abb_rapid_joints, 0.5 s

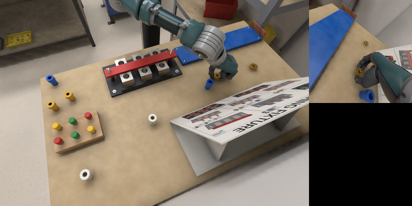R joints 74 21 -83 57 106 -58 -54, 648 4 866, 0 0 -100, 17 99 0, 24, tips 15 29 124, 24 67 125, 6 68 125, -10 40 65, -21 39 59. Torso joints 693. Base. Camera 920 -376 1386, -43 17 -89, 37 93 0
MoveAbsJ [74.2,21.2,-83.0,57.2,106.2,-58.2,-54.5], vmax, fine, tool0;
g_MoveTo 24.0;
Set_thumb [15.3,28.6,123.8];
Set_index [23.7,67.4,125.4];
Set_middle [6.4,67.8,124.7];
Set_ring [-10.2,40.4,65.3];
Set_little [-21.2,39.3,58.8];
Set_torso [692.9];
Set_base [0.0,0.0,0.0];

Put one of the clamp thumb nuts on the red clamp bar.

MoveAbsJ [77.5,20.4,-79.6,54.8,109.8,-69.9,-65.1], vmax, fine, tool0;
g_MoveTo 6.8;
Set_thumb [17.2,47.4,118.1];
Set_index [22.3,56.9,122.4];
Set_middle [5.4,58.9,121.7];
Set_ring [-10.1,40.3,60.0];
Set_little [-20.1,39.4,54.6];
Set_base [0.1,-0.2,0.0];
